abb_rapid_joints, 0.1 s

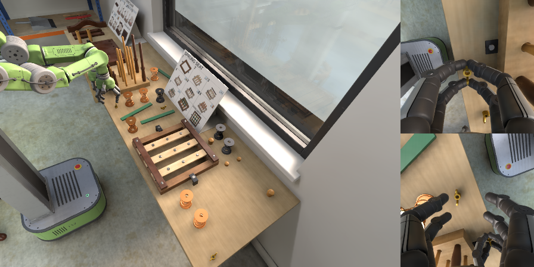R joints -32 6 38 41 148 102 21, 471 45 64, 0 0 -100, -94 35 0, 58, tips 19 -37 147, 18 37 147, -18 36 147, -18 -37 147. L joints -2 -13 42 54 149 100 -38, 460 184 31, 0 0 -100, 99 -15 1, 0, tips 19 5 146, 18 -8 146, -18 -5 146, -18 8 146. Torso joints 819. Base. Camera 315 -1000 911, 42 51 -75, 84 -54 9
T_ROB_R: MoveAbsJ [-31.9,5.5,37.8,41.4,148.0,102.4,20.8], vmax, fine, tool0;
T_ROB_R: g_MoveTo 57.9;
T_ROB_R: Set_thumb [18.6,-37.0,146.7];
T_ROB_R: Set_index [18.4,36.9,146.8];
T_ROB_R: Set_middle [-18.4,36.4,146.7];
T_ROB_R: Set_ring [-18.4,-36.5,146.6];
T_ROB_L: MoveAbsJ [-2.0,-12.6,42.2,54.1,149.2,100.3,-37.7], vmax, fine, tool0;
T_ROB_L: g_MoveTo 0.0;
T_ROB_L: Set_thumb [18.8,5.3,145.8];
T_ROB_L: Set_index [18.4,-7.9,146.0];
T_ROB_L: Set_middle [-18.4,-5.3,146.5];
T_ROB_L: Set_ring [-18.4,8.0,146.3];
Set_torso [819.4];
Set_base [0.0,0.0,0.0];

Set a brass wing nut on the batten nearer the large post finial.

T_ROB_R: MoveAbsJ [-31.9,5.4,37.9,41.6,148.2,102.3,20.7], vmax, fine, tool0;
T_ROB_R: g_MoveTo 58.2;
T_ROB_R: Set_thumb [18.6,-36.9,147.1];
T_ROB_R: Set_index [18.4,37.2,146.8];
T_ROB_R: Set_middle [-18.4,36.5,146.6];
T_ROB_R: Set_ring [-18.4,-36.2,146.5];
T_ROB_L: MoveAbsJ [-2.0,-15.9,47.9,57.7,145.4,108.6,-37.0], vmax, fine, tool0;
T_ROB_L: Set_thumb [18.6,-20.0,129.2];
T_ROB_L: Set_index [18.4,27.8,120.4];
T_ROB_L: Set_middle [-18.4,32.6,118.9];
T_ROB_L: Set_ring [-18.4,-29.3,120.1];
